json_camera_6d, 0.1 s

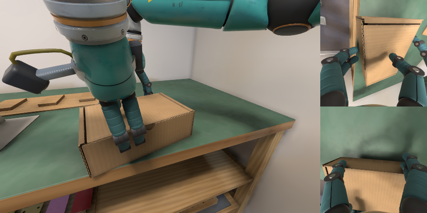R -100 -27 385, -16 87 46, 81 -15 57, 126, tips 0 -74 146, 12 73 146, -12 73 146. L -69 25 228, -7 65 76, -46 -70 56, 72, tips 0 45 146, 12 -44 147, -12 -44 147. Base. Head -20 25. Camera 1060, 0 -91 -42
{"right": {"position": [-0.100, -0.027, 0.385], "rotation": [-0.569, -0.461, 0.681, 0.807, -0.153, 0.571], "gripper": 0.126, "thumb": [0.000, -0.074, 0.146], "index": [0.012, 0.073, 0.146], "middle": [-0.012, 0.073, 0.146]}, "left": {"position": [-0.069, 0.025, 0.228], "rotation": [-0.887, 0.309, -0.342, -0.456, -0.695, 0.556], "gripper": 0.072, "thumb": [0.000, 0.045, 0.146], "index": [0.012, -0.044, 0.147], "middle": [-0.012, -0.044, 0.147]}, "base": [0.000, 0.000, 0.000], "head": [-0.344, 0.437]}

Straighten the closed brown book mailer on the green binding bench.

{"right": {"position": [-0.098, -0.026, 0.385], "rotation": [-0.566, -0.462, 0.683, 0.809, -0.152, 0.567], "gripper": 0.126, "thumb": [0.000, -0.073, 0.146], "index": [0.012, 0.073, 0.146], "middle": [-0.012, 0.072, 0.146]}, "left": {"position": [-0.074, 0.023, 0.244], "rotation": [-0.891, 0.304, -0.337, -0.448, -0.705, 0.550], "gripper": 0.073, "thumb": [0.000, 0.046, 0.146], "index": [0.012, -0.045, 0.147], "middle": [-0.012, -0.044, 0.147]}, "base": [0.000, 0.000, 0.000], "head": [-0.343, 0.437]}
